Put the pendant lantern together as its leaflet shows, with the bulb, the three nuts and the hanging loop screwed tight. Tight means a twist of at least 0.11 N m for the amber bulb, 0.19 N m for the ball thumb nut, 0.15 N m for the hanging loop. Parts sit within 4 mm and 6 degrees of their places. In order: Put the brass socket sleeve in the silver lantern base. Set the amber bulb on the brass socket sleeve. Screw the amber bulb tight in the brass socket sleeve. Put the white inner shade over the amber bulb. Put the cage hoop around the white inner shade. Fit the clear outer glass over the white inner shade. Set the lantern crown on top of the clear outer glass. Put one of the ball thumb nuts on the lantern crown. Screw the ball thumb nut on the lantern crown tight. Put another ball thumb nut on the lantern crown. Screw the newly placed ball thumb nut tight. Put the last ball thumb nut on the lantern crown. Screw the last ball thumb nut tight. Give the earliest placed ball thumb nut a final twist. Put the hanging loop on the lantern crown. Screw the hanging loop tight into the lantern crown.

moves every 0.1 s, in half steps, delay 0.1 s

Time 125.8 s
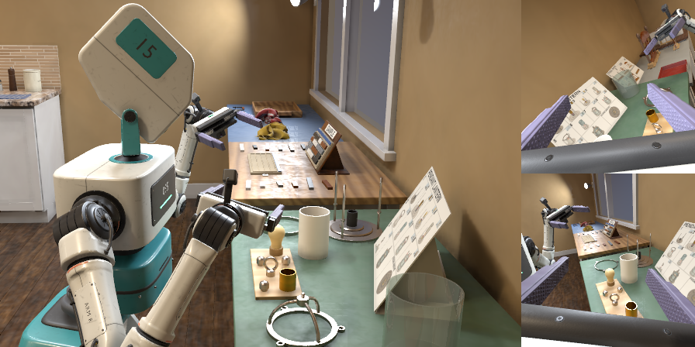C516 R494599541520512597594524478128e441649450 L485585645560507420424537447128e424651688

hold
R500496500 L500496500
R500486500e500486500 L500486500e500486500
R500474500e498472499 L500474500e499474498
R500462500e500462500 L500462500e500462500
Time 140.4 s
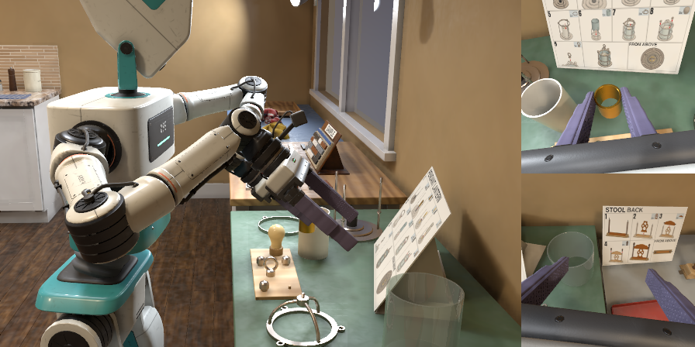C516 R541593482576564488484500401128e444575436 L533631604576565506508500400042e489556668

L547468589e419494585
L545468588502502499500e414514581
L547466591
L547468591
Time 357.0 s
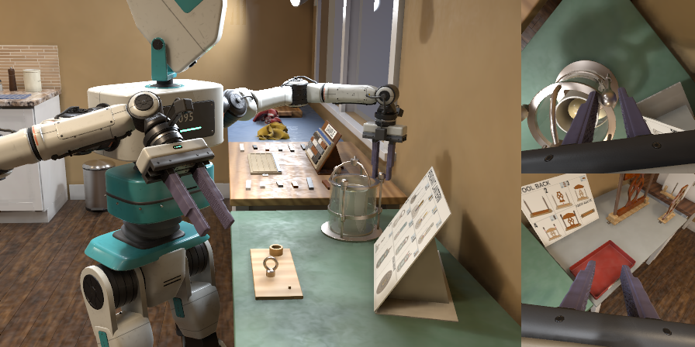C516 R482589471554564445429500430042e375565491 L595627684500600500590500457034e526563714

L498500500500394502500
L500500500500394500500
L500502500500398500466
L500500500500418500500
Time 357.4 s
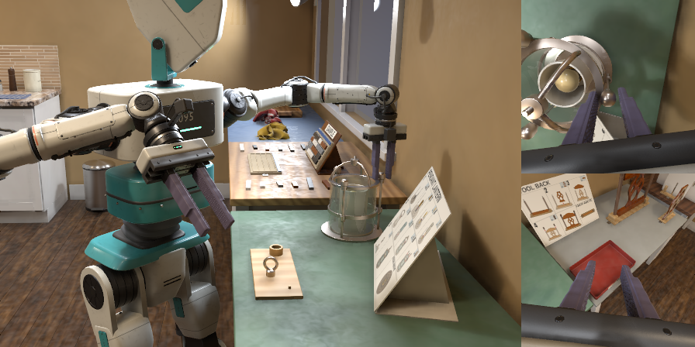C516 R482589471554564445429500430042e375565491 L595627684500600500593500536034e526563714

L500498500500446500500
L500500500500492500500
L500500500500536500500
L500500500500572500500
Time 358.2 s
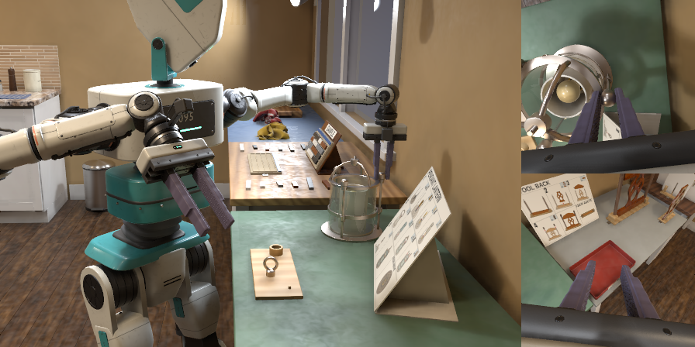C516 R482589471554564445429500430042e375565491 L595627684500600500599500490024e526563714

L500500500500606500500
L500500500500606500500
L498500500500606500500
L498500500500606500500
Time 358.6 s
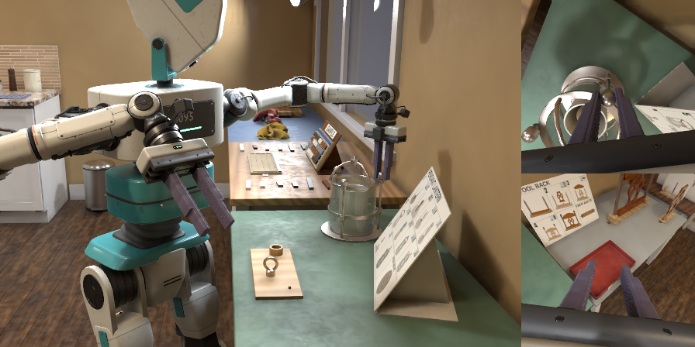C516 R482589471554564445429500430042e375565491 L595627684500600500561500420024e526563714

L498500500500606500500
L498500500500604500500
L498500500500604500500
L498500502500606500500
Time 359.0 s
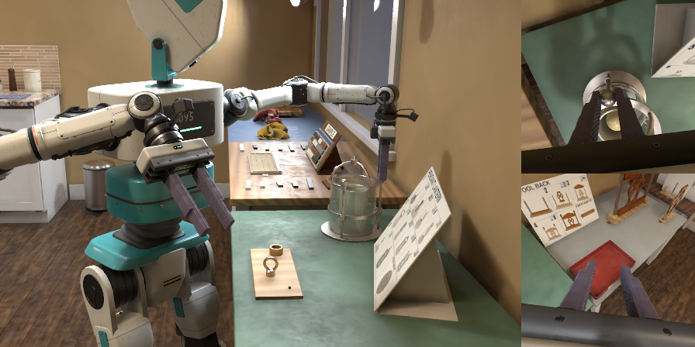C516 R482589471554564445429500430042e375565491 L595627684500600500484500401024e526563714

L498500502500606500500
L498500502500606500500
L498500502500606500500
L498500502500606500500
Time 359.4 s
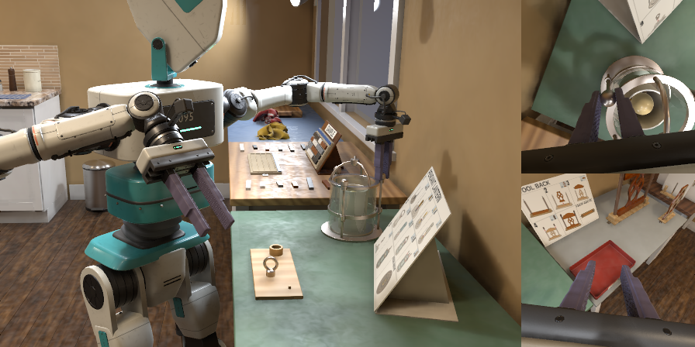C516 R482589471554564445429500430042e375565491 L595627684500600500417500444024e526562714

L498500502502606500500
L500500502502606500500
L500500502500606500500
L500500502500604500500e502508502
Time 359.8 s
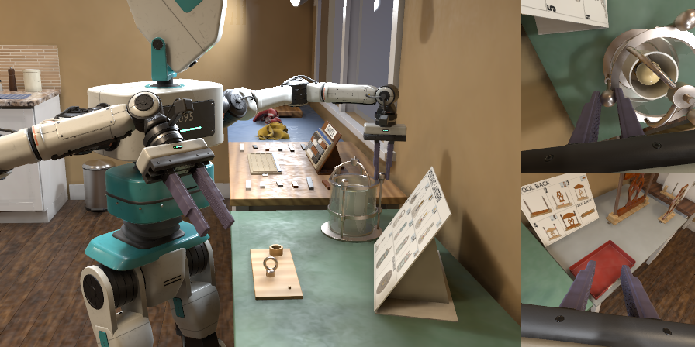C516 R482589471554564445429500430042e375565491 L595627684500600500402500522024e526562714

L500500502500604500500
L500500502500606500500
L500500502500606500500
L500500502500606500500
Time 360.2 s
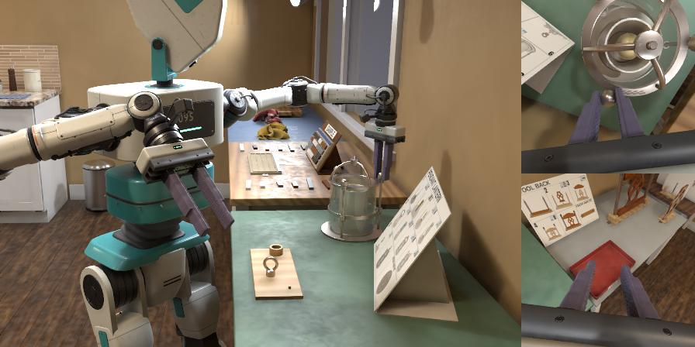C516 R482589471554564445429500430042e375565491 L595627684500600500449500586024e526563714

L500500502500602500510
L500500502500582500500
L500500502500560500500
L502500500500532500500
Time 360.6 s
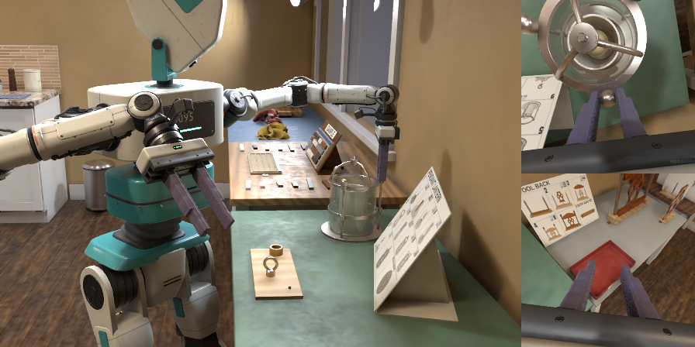C516 R482589471554564445429500430042e375565491 L595627684500600500515500599034e526563714

hold
L500500498
hold
hold
hold
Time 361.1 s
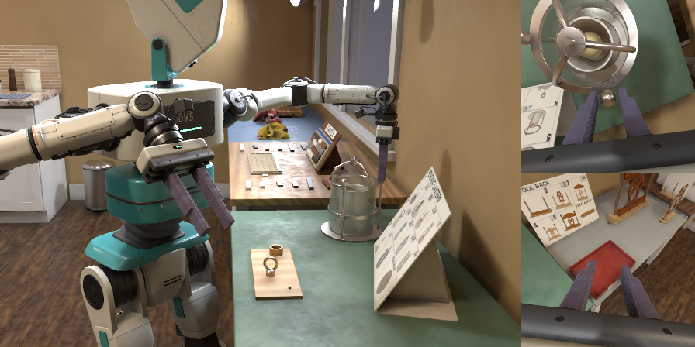C516 R482589471554564445429500430042e375565491 L595627684500600500524500597034e526564714

L500500500500478500500
L500500500500452500500
L500500500500426500500
L500500500500404500500
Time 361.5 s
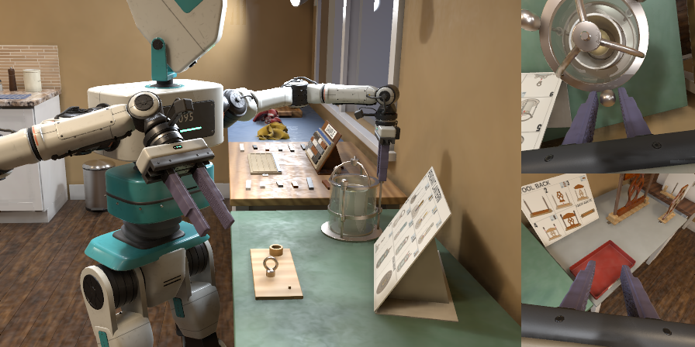C516 R482589471554564445429500430042e375565491 L595627684500600500498500600034e526564714

L500500500500396500500
L500500500500394500500
L500500500500394500500
L500500500500396500500
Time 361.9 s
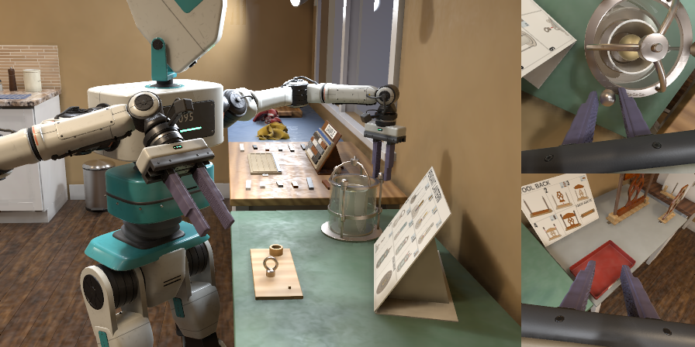C516 R482589471554564445429500430042e375565491 L595627684500600500427500569034e526563714

L500500500500396500500
L500500500500394500500
L500500500500394500500
L500500500500394500500
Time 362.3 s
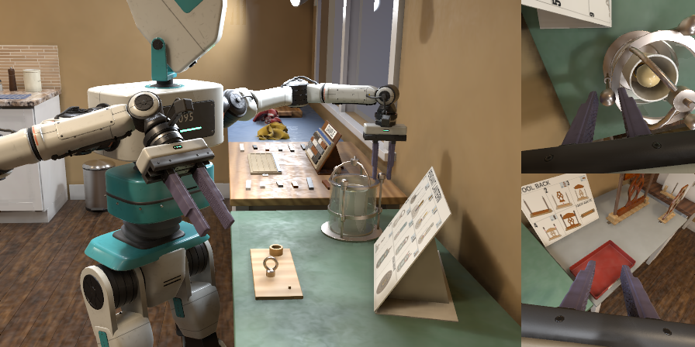C516 R482589471554564445429500430042e375565491 L595627684500600500400500495034e526563714

L500500500500394500500
L500500500500394500500
L500500500502394500500
L500500500502396500500
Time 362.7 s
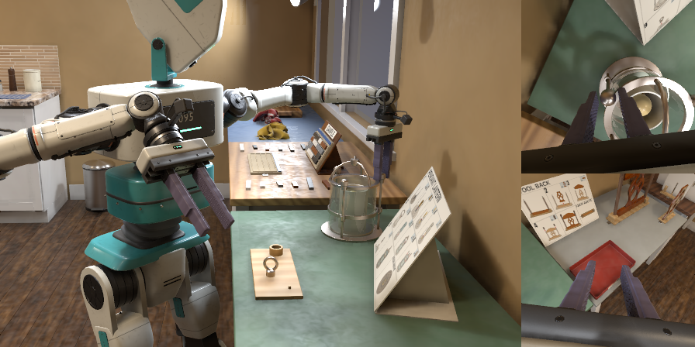C516 R482589471554564445429500430042e375565491 L595627684500600500436500423034e526563714

L500502500500396500500
L500500500500394500500
L500500500500394500500
L500500500500394500500
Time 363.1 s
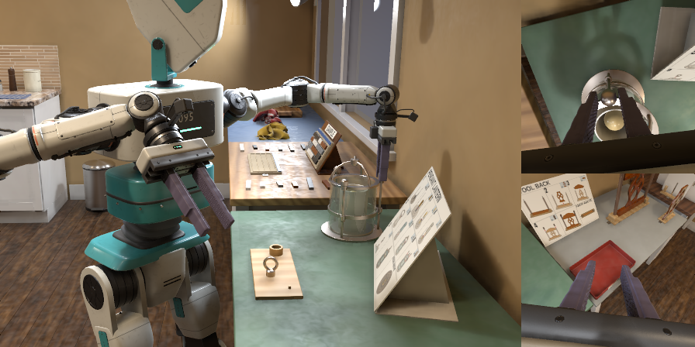C516 R482589471554564445429500430042e375565491 L595627684500600500511500401034e526563714

L500500500500394500500
L500500500500394500500
L500500500502396500500
L500500500502396500500
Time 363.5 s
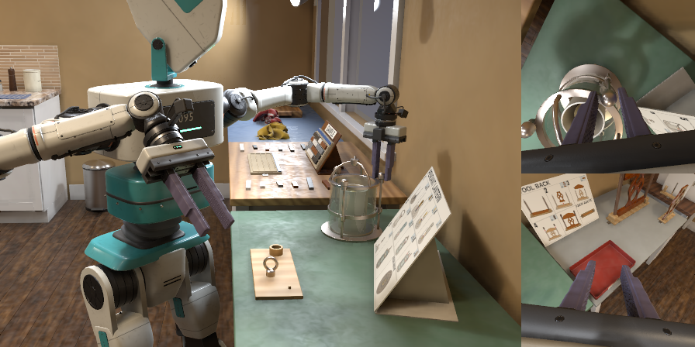C516 R482589471554564445429500430042e375565491 L595627684500600500580500440034e526563714

L500500500500394500500
L500500500500394500500
L500500500500394500500
L500500500500398500466
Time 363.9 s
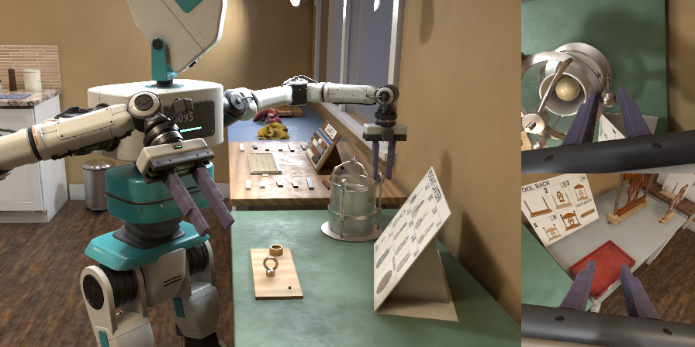C516 R482589471554564445429500430042e375565491 L595627684500600500599500517034e526563714

L500500500500418500500
L500500500500444500500
L500500500500492500500e502508502
L500500500500538500500
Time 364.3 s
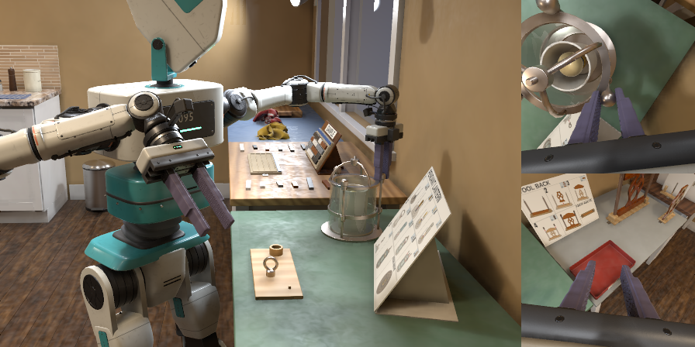C516 R482589471554564445429500430042e375565491 L595627684500600500577500564024e526562714

L500500500500574500500
L500500500500598500500
L500500500500606500500
L500500500500606500500
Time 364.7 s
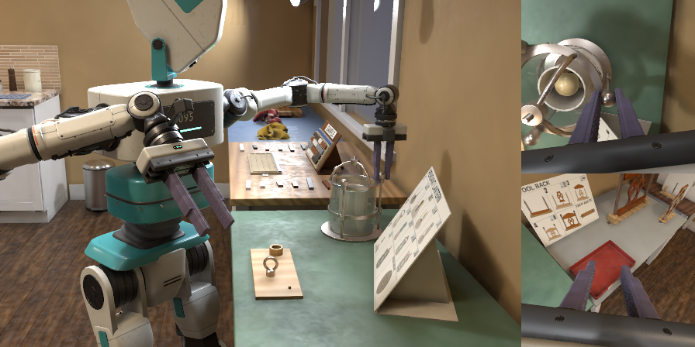C516 R482589471554564445429500430042e375565491 L595627684500600500600500509024e526563714

L500500500500606500500
L500500500500608500500
L500500500500608500500
L498500500500606500500
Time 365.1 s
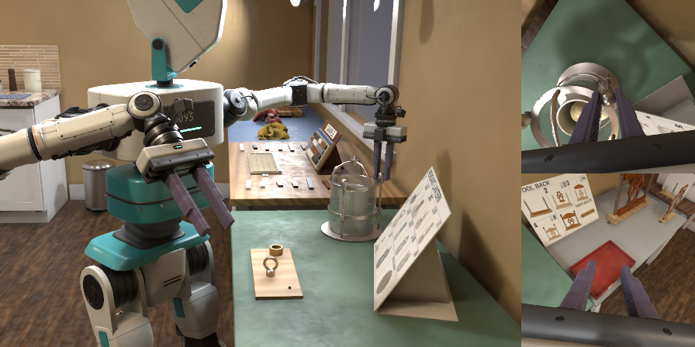C516 R482589471554564445429500430042e375565491 L595627684500600500574500433024e526563714

L498500500500606500500
L498500500500608500500
L498500500500608500500
L498500502500608500500
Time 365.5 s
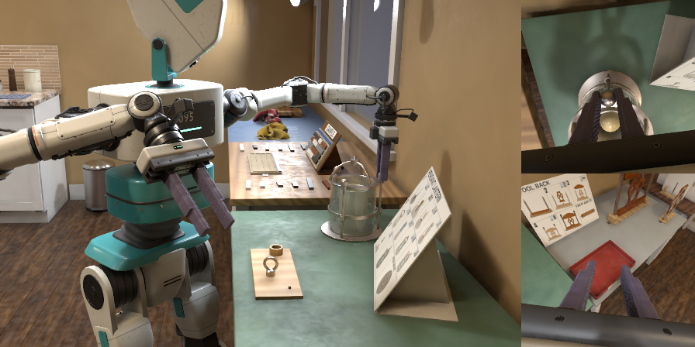C516 R482589471554564445429500430042e375565491 L595627684500600500501500400024e526563714

L498500502500608500500
L498500502500606500500
L498500502500606500500
L498500502500608500500
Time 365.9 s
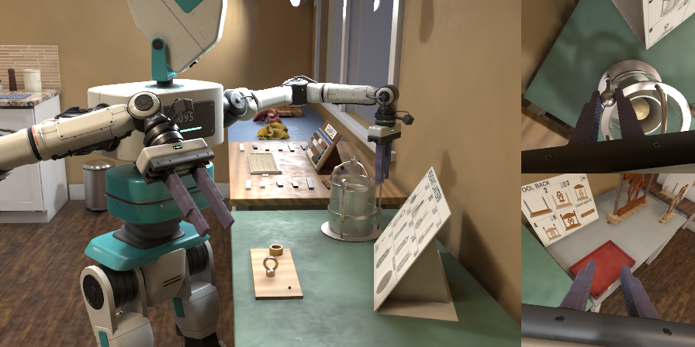C516 R482589471554564445429500430042e375565491 L595627684500600500428500431024e526563714

L500500502502608500500
L500500502502608500500
L500500500500610500500
L500500500500610500500
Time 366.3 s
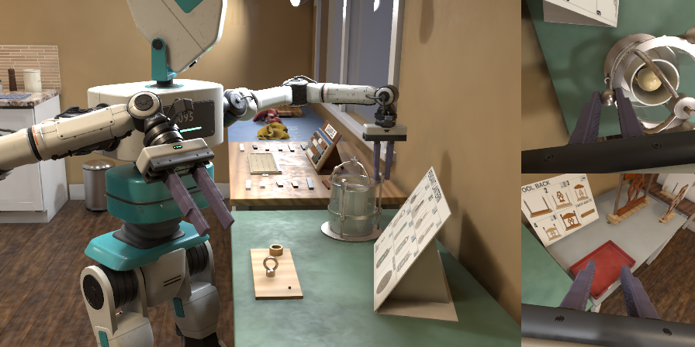C516 R482589471554564445429500430042e375565491 L595627684500600500400500506024e526563714

L500500500500610500500
L498500500500610500500
L498500500500610500500
L498500500500608500500
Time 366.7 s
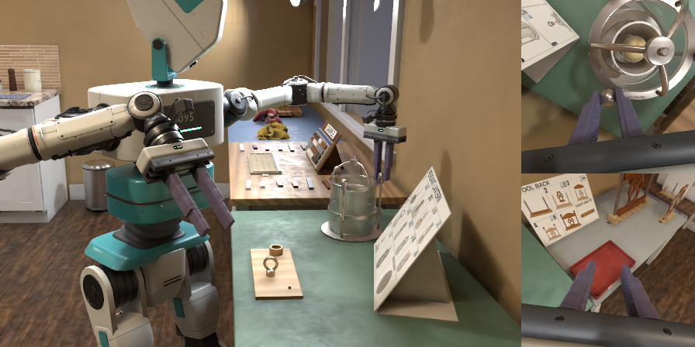C516 R483589471554564445429500430042e375565491 L595628684500600500436501577024e526562714

L498500500500596500500
L500500500500578500500
L500500500502560500500
L500500502502546500500
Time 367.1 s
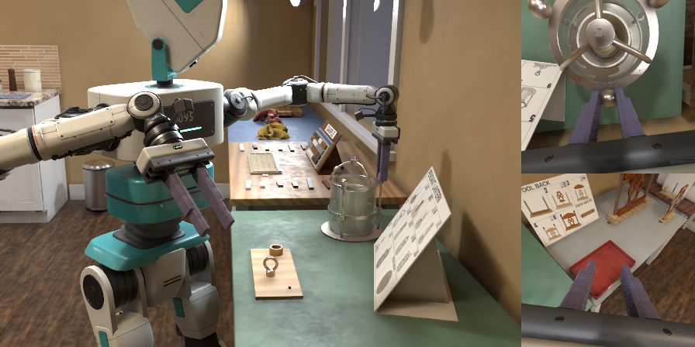C516 R482589471554564445429500430042e375565491 L595628684500600500496500600025e526563714

L498500502500530500500
L498500502500520500500
L500500502500514500500
L500500502500512500500
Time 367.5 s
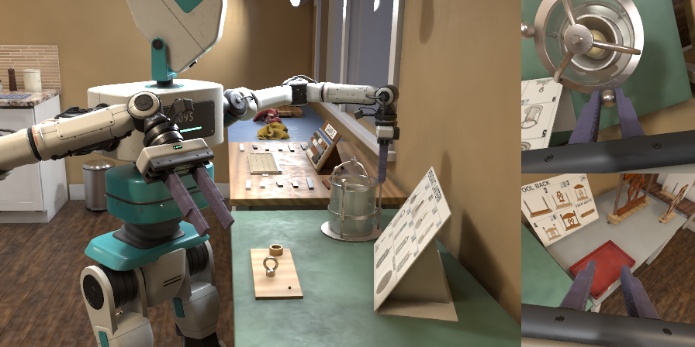C516 R482589471554564445429500430042e375565491 L595628684500600500517500599024e526562714

L500500502500510500500
L500500502500508500500
L500500502500506500500
hold
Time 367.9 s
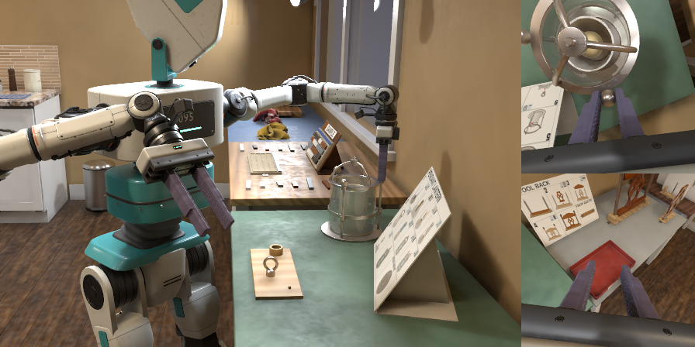C516 R482589471554564445429500430042e375565491 L595628684500600499523501597024e526562714

hold
L500500502502500500510
hold
L500500502500500500500
hold
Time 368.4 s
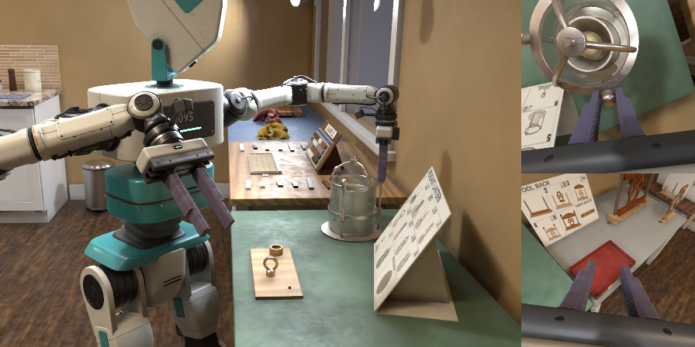C516 R482589471554564445429500430042e375565491 L595628684500600500524500597024e526563714

hold
hold
L500500498
hold
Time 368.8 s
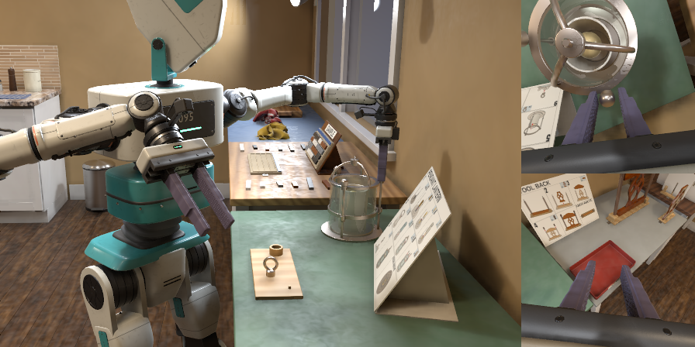C516 R482589471554564445429500430042e375565491 L595628685500600500524500597034e526562714

hold
hold
L500482500
L498460500500496500506
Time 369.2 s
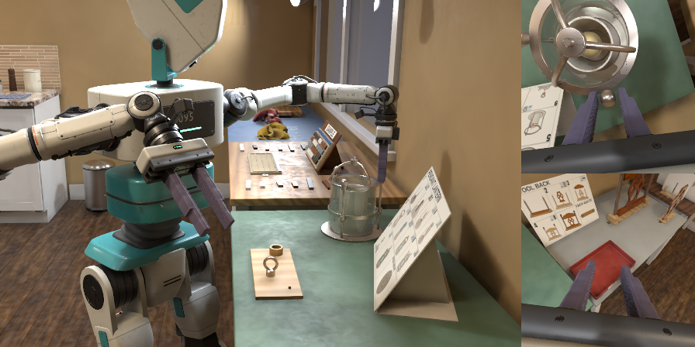C516 R482589471554564445429500430042e375565491 L595627684500600500524500597034e526562714

L494436496500478500500
L485422491500456500500
L477430484500432500500
L471450482500412502500e502502502
